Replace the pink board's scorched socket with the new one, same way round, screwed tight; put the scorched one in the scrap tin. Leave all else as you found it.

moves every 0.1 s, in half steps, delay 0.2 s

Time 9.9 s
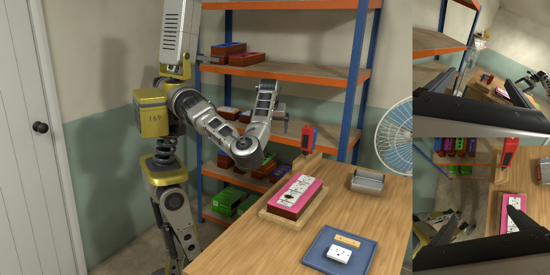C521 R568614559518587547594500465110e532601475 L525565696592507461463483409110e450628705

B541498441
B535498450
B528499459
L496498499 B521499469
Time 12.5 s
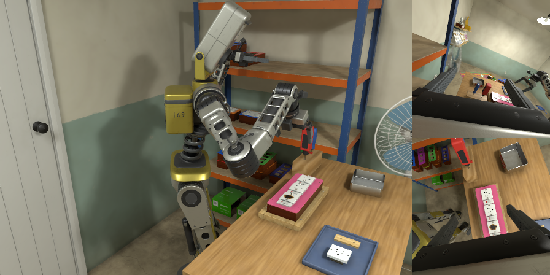C521 R582614540528587541583500444110e528601467 L573565684580507440442483421110e503628710

hold
hold
hold
hold
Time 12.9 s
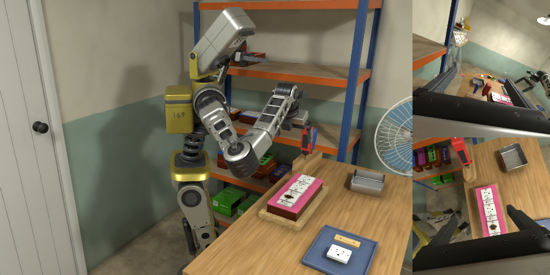C521 R582614540528587541583500444110e528601467 L573565684580507440442483421110e503628710

hold
hold
R511502519499514506496e543522518 L504518485505500504500
R521504539498528511490e584536540 L509536469507502507496
R534506560497542517500e617536566 L516554454511502512500
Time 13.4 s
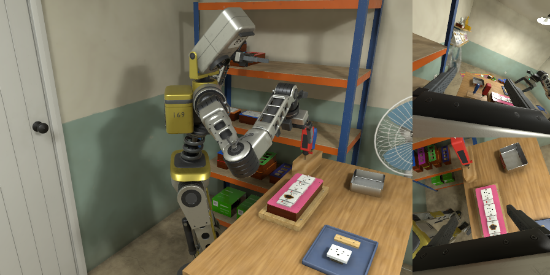C521 R583614541528587540580501441106e531603469 L573566683580509440442484420110e503628710

R541508577497554520494e628512580 L518568443516502515496
R545508589495562521500e625480587 L522578435519502516500
R546508590495564524494e609456589 L529582437520504517497
R545508589495564524500e592444589 L539582445519504519500
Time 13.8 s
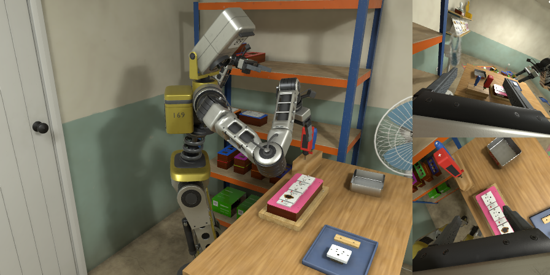C521 R591616556528592527553509416094e557605485 L577580671577523441442487420103e501631709

R543508590495564524494e577438590 L548578450519504519497
R543508590496564522500e565434596 L551578451520502517500
R543508590498564524494e552430596 L548576447519502516500
R541508591498564524500e540430599 L544574441518502514500e530444528
